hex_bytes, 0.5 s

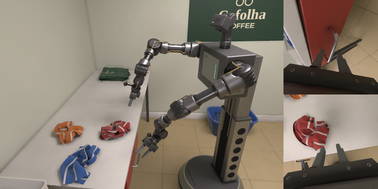R -121 742 1292, -37 93 4, 10 0 99, 34. L -50 995 1015, -71 59 -38, 66 74 -9, 39. Base. Camera 1723, -2 46 89, 100 4 0

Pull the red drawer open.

800800800800800800B1E8017E2916800800800A4F800800800
